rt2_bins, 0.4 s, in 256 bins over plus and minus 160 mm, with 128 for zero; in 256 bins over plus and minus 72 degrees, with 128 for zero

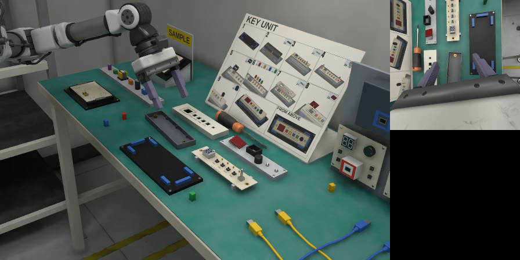R 652 -98 127, 12 -53 -84, -98 -18 -3, 80. Base. Camera 101 -936 602, 52 70 -49, 81 -59 2

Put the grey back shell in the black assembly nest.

0 146 161 90 118 130 105 77 128 128 128
